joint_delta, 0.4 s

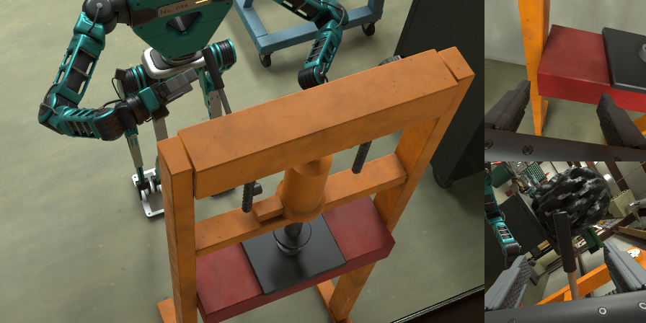R joints 71 40 -32 87 -33 72 -114, 446 -115 435, -18 98 8, 40 -1 92, 94. L joints 26 50 -33 117 15 -60 -131, 555 270 71, 87 0 -50, 0 -100 0, 86. Torso joints 221. Camera 1403 -442 1803, -45 23 -86, 38 92 4

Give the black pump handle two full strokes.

done
